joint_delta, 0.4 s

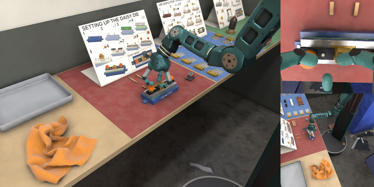R joints 35 11 83 38 -78 111, 442 -171 67, 1 0 -100, -85 -53 -1, 35, tips 0 -26 135, 23 13 136, -22 13 136. Torso joints 828. Base. Camera 278 685 656, 22 -77 -59, -96 -29 3

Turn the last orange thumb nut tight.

R472482515500490493501t500499503i500500500m500500500 B500500500
